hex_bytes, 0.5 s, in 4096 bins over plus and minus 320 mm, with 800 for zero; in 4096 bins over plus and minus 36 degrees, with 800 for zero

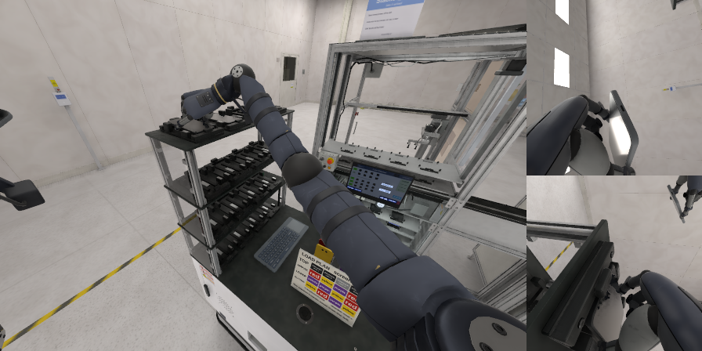R -235 159 572, -59 62 52, -67 -1 -74, 46, tips 15 6 124, 15 90 125, 6 45 62, -10 43 55, -22 42 51. L -452 45 240, -96 18 21, -11 43 -89, 48, tips 15 -4 125, 15 -88 126, 6 -45 63, -10 -43 56, -22 -42 51. Base. Head -29 32. Camera 822, 0 52 85, 100 0 0

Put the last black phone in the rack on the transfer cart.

81B8018107F481580FACC804800806800800800800800800800800800800800800800800800800800800A8C800800800800800800800800800800800800800800800800800800800800
